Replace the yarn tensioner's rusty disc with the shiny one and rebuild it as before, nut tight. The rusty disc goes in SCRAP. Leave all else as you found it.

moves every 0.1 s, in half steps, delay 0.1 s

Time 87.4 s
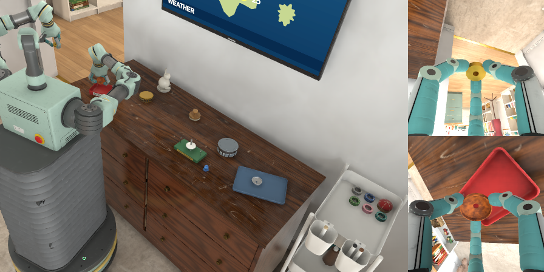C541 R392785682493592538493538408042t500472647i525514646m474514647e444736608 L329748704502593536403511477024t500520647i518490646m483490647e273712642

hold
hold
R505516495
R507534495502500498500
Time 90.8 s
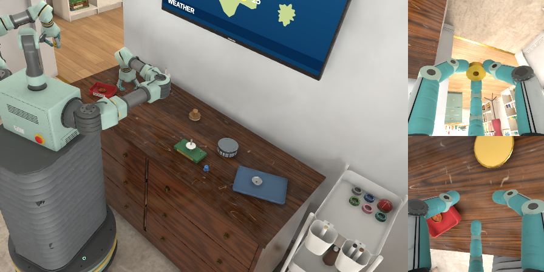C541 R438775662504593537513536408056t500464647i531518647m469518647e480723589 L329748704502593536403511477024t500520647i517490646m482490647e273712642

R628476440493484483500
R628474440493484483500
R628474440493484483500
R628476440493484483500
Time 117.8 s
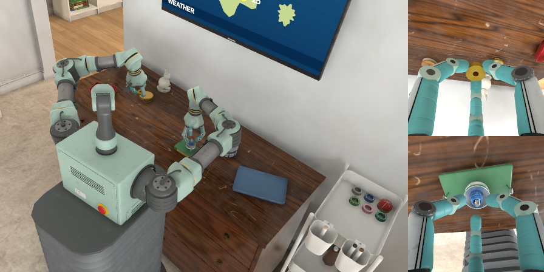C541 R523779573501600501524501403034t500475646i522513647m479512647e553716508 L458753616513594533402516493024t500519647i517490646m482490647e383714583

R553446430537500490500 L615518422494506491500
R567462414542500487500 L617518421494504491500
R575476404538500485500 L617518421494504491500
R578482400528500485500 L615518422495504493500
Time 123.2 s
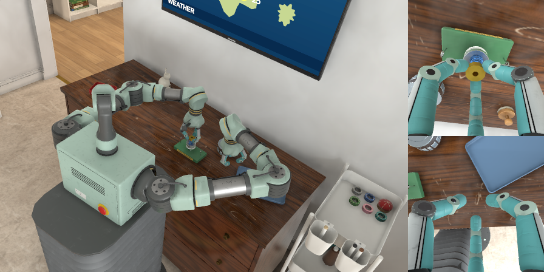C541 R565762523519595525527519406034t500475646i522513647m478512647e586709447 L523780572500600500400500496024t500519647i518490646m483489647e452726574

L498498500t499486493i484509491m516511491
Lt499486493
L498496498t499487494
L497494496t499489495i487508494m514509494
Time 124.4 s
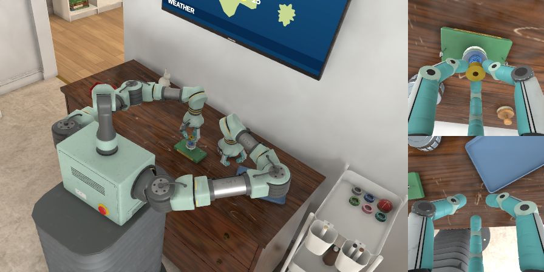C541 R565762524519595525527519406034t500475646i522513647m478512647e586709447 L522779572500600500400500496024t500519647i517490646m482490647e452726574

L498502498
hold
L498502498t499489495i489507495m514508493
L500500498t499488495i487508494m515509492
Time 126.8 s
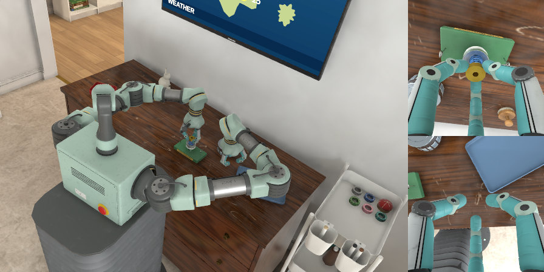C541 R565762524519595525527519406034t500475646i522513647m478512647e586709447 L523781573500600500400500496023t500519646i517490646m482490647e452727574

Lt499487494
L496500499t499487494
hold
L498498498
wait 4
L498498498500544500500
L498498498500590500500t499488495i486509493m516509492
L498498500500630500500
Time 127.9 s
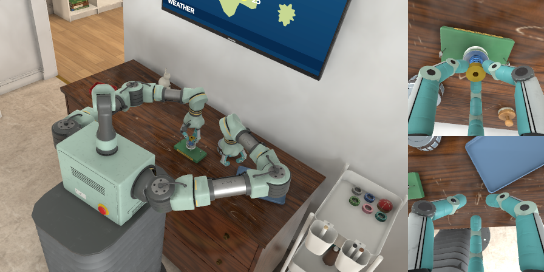C541 R565762524519595525527519406034t500475646i522513647m478512647e586709447 L523781573500600500400500499023t500519646i517490646m482490647e452727574

L498498500500642500500
L498498500500644500500t499488495i488509494m516507493
L498498498500644500500
L498498498500646500500t499488495
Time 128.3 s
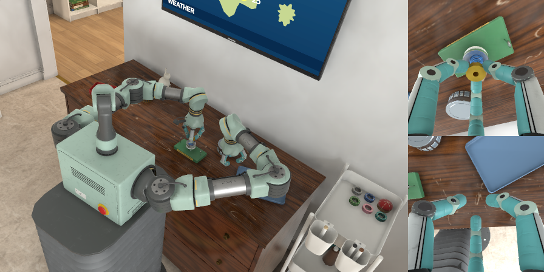C541 R565762524519595525527519406034t500475646i522513647m478512647e586709446 L523781573500600500426500567023t500519647i517490646m482490647e452722574

L498498498500646500500t499492497i492506496m511505495
L496500499500646500500t499490496i490507495m512506494
L496500499500646500500t499491496i492506496m511506495
L496500499500646500500t499491496i491506496m512506495
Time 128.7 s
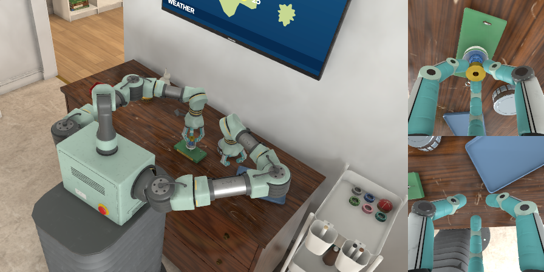C541 R565763524519595525527519406034t500475646i522513647m478512647e586709446 L523781573500600500498500600024t500520647i518490646m483490647e452718574

L496498499500646500500t499490496i489507495m513507494
L496500499500644500500t499488495i488507494m514507493
L496498499500644500500t499488495i487508494m515508493
L496500499500644500500t499488495e506496497
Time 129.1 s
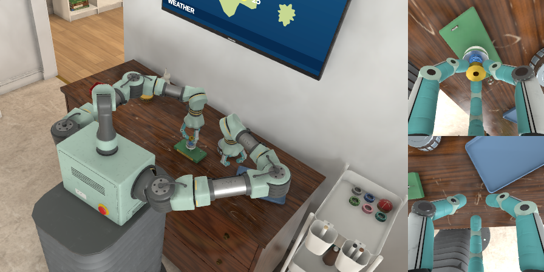C541 R565763524519595525527519406034t500475646i522513647m478512647e586709446 L523781573500600500571499571024t500520647i517490646m482490647e452715573

L496500499500646500500t499488495m515507493
L496500499500646500500t499488495
L496500499500646500500
L496498499500646500500
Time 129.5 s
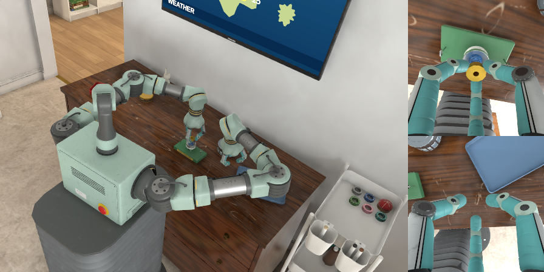C541 R565762524519595525527519406034t500475646i522513647m478512647e586708447 L523781573500600500600500498023t500520647i517490646m483490647e452713573

L496498499502646500500
L496500499502646500500
L496500499502646500500
L496500499500646502500
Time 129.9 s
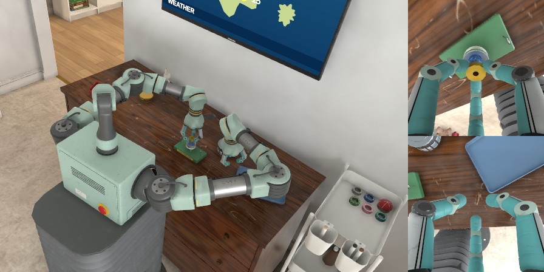C541 R565763524519595525527519406034t500475646i522513647m478512647e586708447 L523781573501600500567500426023t500520647i518490646m483490647e452711572

L496500501500646502500
L496500501500646502500
L496500501500644500500
L496500501500644500500
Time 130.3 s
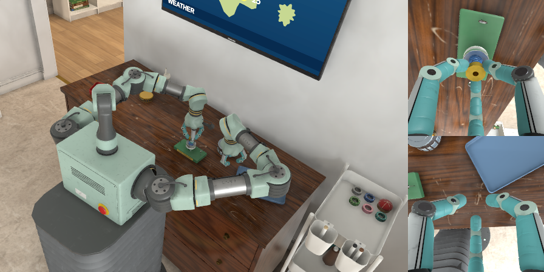C541 R565763524519595525527519406034t500475646i522513647m478512647e586708447 L523781573500600500492500400023t500519647i518490646m483490647e453709572

L498498500500638500500
L498498500500600500500
L498500500500558500500
hold
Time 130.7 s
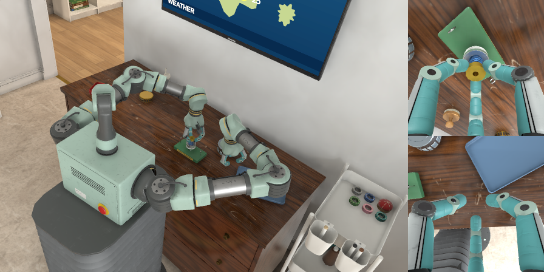C541 R565762524519595525527519406034t500475646i522513647m478512647e586708447 L523781573500600500426500433023t500519647i518490646m483490647e453707571

hold
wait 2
Lt500494498i493504497m507504497
L498500498500492500500t500499500i499500500m501500500
L498500498500456500500t500501500i501499500m499499500
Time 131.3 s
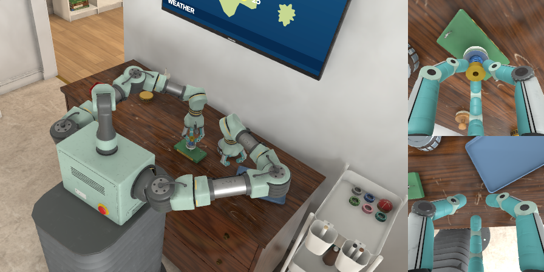C541 R565762524519595525527519406034t500475646i522513647m478512647e586708447 L523781573500600500420500441024t500520647i518490646m483490647e453707571

L496500501500414500500t500503500i502499500m498499500
L496500501500378500500t500504500i503498500m497499500e500516502
L496498501502364498500t500505500i504497500m496499500
L498496498502360498500i503498500
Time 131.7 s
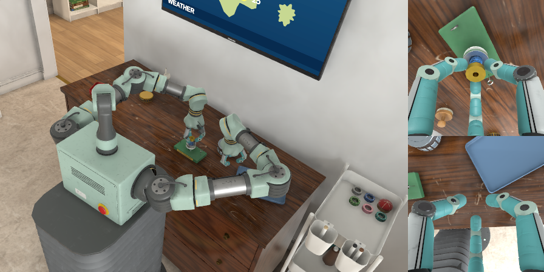C541 R565763524519595525527519406034t500475646i522513647m478512647e586708447 L523781573500600500445500416030t500523647i520489647m480488647e453708571

L498494498502360498500i501499500
L498496498500360500500
L498498498500360500500
L498498498500360500500
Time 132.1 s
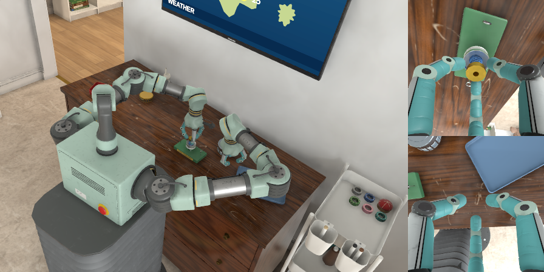C541 R565762524519595525527519406034t500475646i522513647m478512647e586709447 L523781573500600501520501402036t500527647i523487647m477487647e453709572

L498498498500360498500e501522504
L496498499500360498500
L496498499500360498500
L496496499500360498500
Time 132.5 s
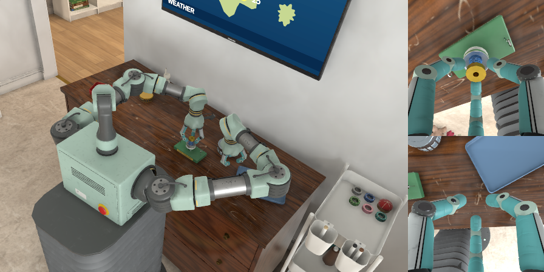C541 R565762524519595525527519406034t500475646i522513647m478512647e586709447 L523781573500600500583500445037t500527647i523487647m477487647e453712572

L498496498500360500500t500499499
L498498498500360500500
L498498500500360500500
L498498498500360500500
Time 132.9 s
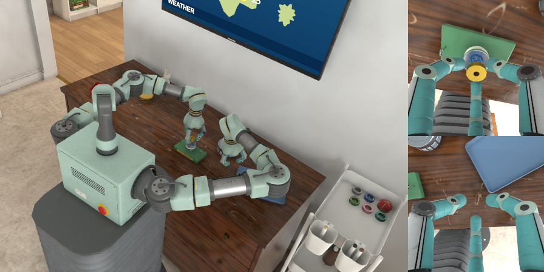C541 R565762524519595525527519406034t500475646i522513647m478512647e586709447 L523781573500600500598500519036t500526646i523487647m477487647e452714573

L496498499500360498500
L496498499500360498500
L496498499500360500500
L498496500500360500500e504524499
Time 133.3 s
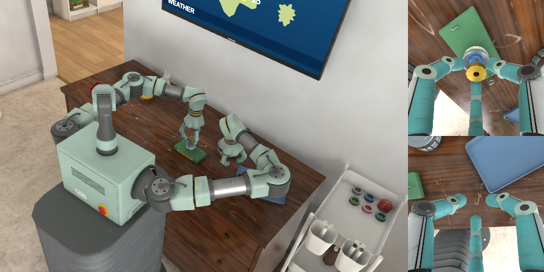C541 R565763524519595525527519406034t500475646i522513647m478512647e586709447 L523781573500600500556500583036t500526646i523487647m477487647e452716573

L498496500500360500500
L498498498500360500500
L496498499500360500500
L496498499500360500500
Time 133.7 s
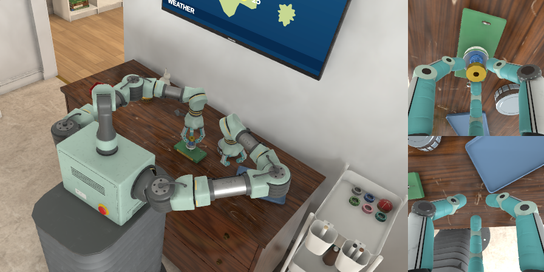C541 R565762524519595525527519406034t500475646i522513647m478512647e586709447 L523781573500600500481500598036t500526646i523487647m477487647e452719574

L498498498500360498500
L498498498500360498500
L498498498500360498500
Re501504504 L496498499500360500500e506534497
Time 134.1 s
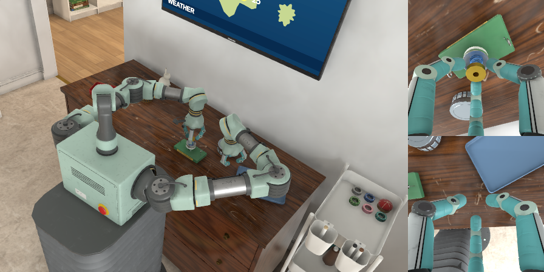C541 R565763524519595525527519406034t500475646i522513647m478512647e586709447 L523781573500600500418500557036t500526646i523487647m477487647e452723574

L496496499500366500500
L498498498500402500500
hold
hold
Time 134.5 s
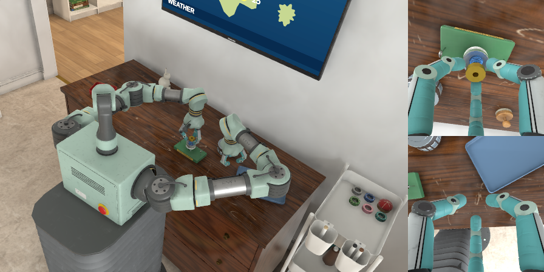C541 R565763524519595525527519406034t500475646i522513647m478512647e586709447 L523781573500600500401500487036t500526646i523487647m477487647e452727574

hold
hold
Lt500497500i496502500m505503499
Lt500496500i495503500m506503499
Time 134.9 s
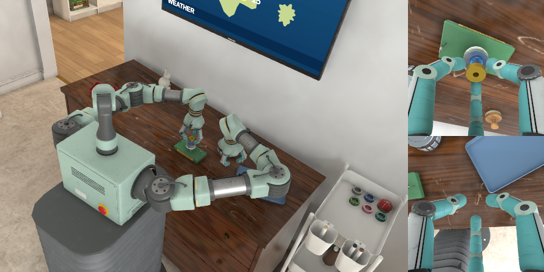C541 R565763524519595525527519406034t500475646i522513647m478512647e586709447 L523781573500600500402500478036t500525646i522487647m477487647e452728574

Lt500496501
L496496499500510500500t500496500i495503500m502501500
L496496499500548500500t500495500i499501500m499500500
L496498499500594500500t500496498i495503497m506503497
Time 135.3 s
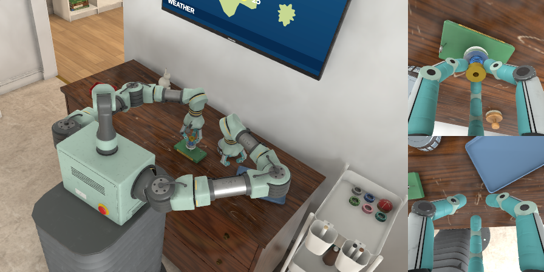C541 R565763524519595525527519406034t500475646i522513647m478512647e586709447 L523781573500600500402500481027t500521647i518489647m481489647e452728574

L498498500500628500500t500494497i490506495m512506495
L498498500500644500500t500494497i490507495m512506495
L498496500500648500500t500494497
L498496498500650500500i491505496m510504496
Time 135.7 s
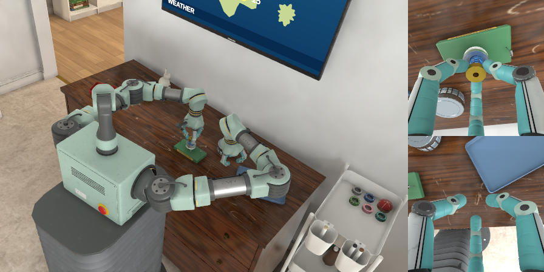C541 R565763524519595525527519406034t500475646i522513647m478512647e586709447 L523781573500600500411500546024t500520646i517490646m482490646e452724574

L496496499500650500500
L496496499500650500500t500493497i490505495m511504495
L496496499500650500500
L498496498500650500500
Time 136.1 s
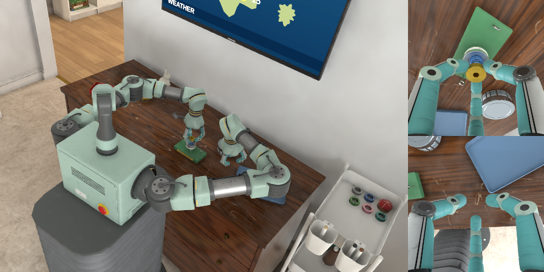C541 R565763524519595525527519406034t500475646i522513647m478512647e586709447 L523781573500600500475500597024t500520646i517490646m482490646e452720574

L498496498500650500500t500492497i490506495m512505495
L498496498500650500500m513505495
L498496498500652500500i489506495
L498496498500652500500t500491496i488507494m514505494
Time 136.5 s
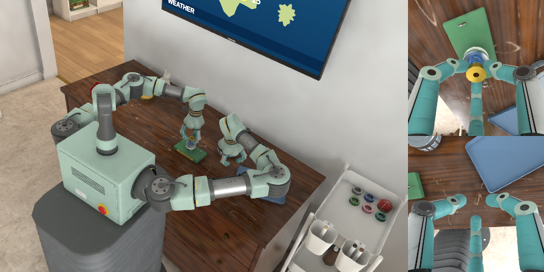C541 R565763524519595525527519406034t500475646i522513647m478512647e586709447 L523782573500600500555500584024t500520646i517490646m482490646e452716573

L496496499500650500500
L496496499500650500500t500490496i487507494m515506493e505492495
L496496499500650500500
L496496499500650500500
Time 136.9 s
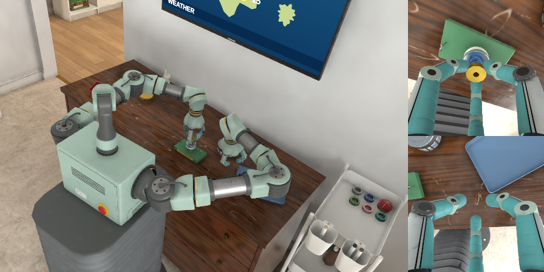C541 R565763524519595525527519406034t500475646i522513647m478512647e586709447 L523782573500600500599500515024t500520646i517490646m482490646e452713573

L496496499500650500500
L496496499500650500500
L496496499500650500500
L496496499500650500500
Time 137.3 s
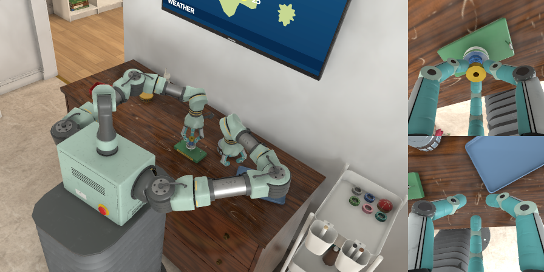C541 R565762524519595525527519406034t500475646i522513647m478512647e586709447 L523782573500600500577500437024t500520646i517490646m483490646e453711572

L496496499500650500500
L496496499500652500500
L496496499500652500500
L496496501500650500500t500494497i490505495m510504495
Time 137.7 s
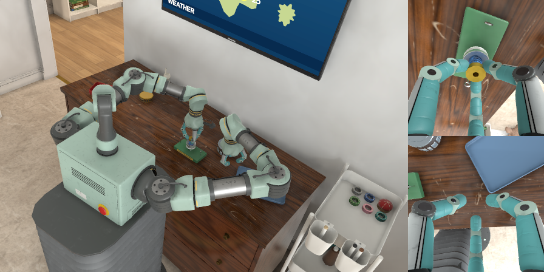C541 R565763524519595525527519406034t500475646i522513647m478512647e586709447 L523782573500600500504500400024t500520646i518490647m483490646e453709572

L496496501500650500500t500493497i488505495m511505495
L496496501500642500500t500492496i487506494m512506494
L496496499500604500500t500494497i490505495m510504495
L496496499500558500500t500493497i489506495m511504495
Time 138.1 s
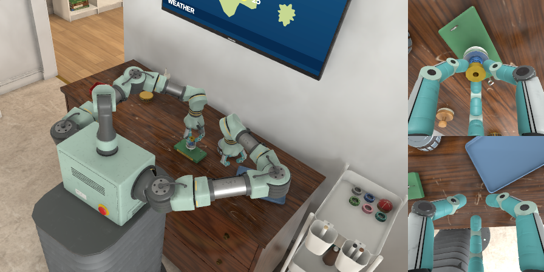C541 R565763524519595525527519406034t500475646i522513647m478512647e586709447 L523782573500600500430500429024t500520646i518490647m483490646e453708571

L498496498500522500500t500492497i487506494m513505494
Lt500494498i490505496m510504496
hold
Li490505495
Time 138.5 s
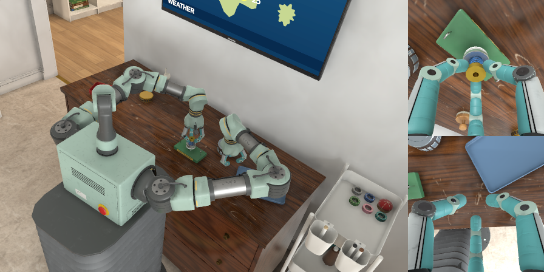C541 R565763524519595525527519406034t500475646i522513647m478512647e586709447 L523782573500600500419500441024t500520646i517490647m482490646e453707571

Lt500497499i495502498m505502498
Lt500500499i499500500m501500500
L496496501500478500500t500501500i501499500m499499500
L496498501500436500500t500503500i502499500m498499500
L496498501500396498500t500504500i503498500m497498500
L496498499500370498500
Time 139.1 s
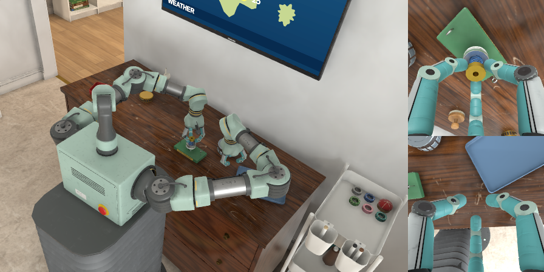C541 R565762524519595525527519406034t500475646i522513647m478512647e586709447 L523781573500600500431500428029t500523646i520489647m480489647e453707571

L496498499500362498500t500501500i502498500e501520506
L498498498500360500500t500501500
L498498498500360500500
L498498498500360500500
